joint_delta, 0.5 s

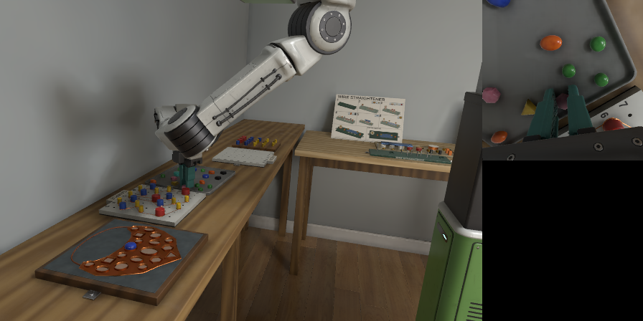R joints -34 50 92 94 -50 -91 -123, 719 -178 21, 0 0 -100, -89 46 0, 18. Torso joints 541. Base. Camera 279 904 431, 22 -94 -27, -97 -25 5

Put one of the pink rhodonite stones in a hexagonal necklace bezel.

R435537517585462466519482 B500500500
